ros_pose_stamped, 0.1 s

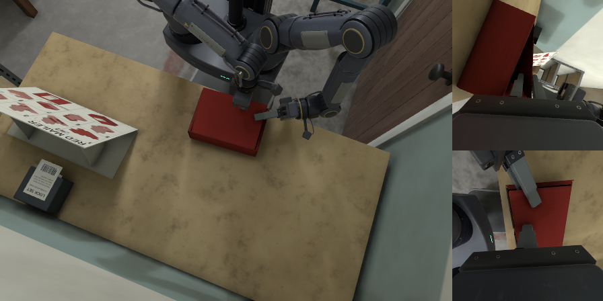R 310 188 134, 9 2 -100, 98 18 9, 0. L 315 248 105, 56 -81 -15, 31 4 95, 17. Base. Camera 689 309 1049, -23 -11 -97, -44 90 1
right_pose: {position: {x: 0.3102, y: 0.1878, z: 0.1344}, orientation: {x: 0.640, y: 0.767, z: 0.035, w: 0.029}}
right_gripper: {position: 0.0000}
left_pose: {position: {x: 0.3146, y: 0.2476, z: 0.1047}, orientation: {x: 0.685, y: 0.323, z: 0.106, w: 0.645}}
left_gripper: {position: 0.0174}
base: {forward: 0.0000, left: 0.0000, turn_left: 0.000}

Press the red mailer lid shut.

right_pose: {position: {x: 0.3098, y: 0.1873, z: 0.1328}, orientation: {x: 0.641, y: 0.767, z: 0.035, w: 0.030}}
left_pose: {position: {x: 0.3011, y: 0.2675, z: 0.1085}, orientation: {x: 0.684, y: 0.323, z: 0.105, w: 0.645}}
left_gripper: {position: 0.0170}
